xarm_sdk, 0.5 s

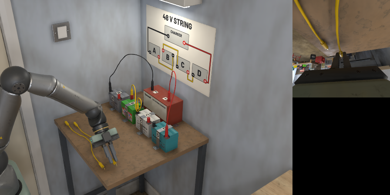R 461 -210 837, 1 -67 -74, 100 -5 5, 11. Camera -4 -1161 1722, 48 73 -49, 83 -56 -1
arm.set_servo_cartesian([460.8, -209.7, 837.5, 175.8, 42.1, 84.4])
arm.set_gripper_position(81)

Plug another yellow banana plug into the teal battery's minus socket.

arm.set_servo_cartesian([500.2, -199.6, 875.5, 164.2, 27.8, 64.0])
arm.set_gripper_position(0)
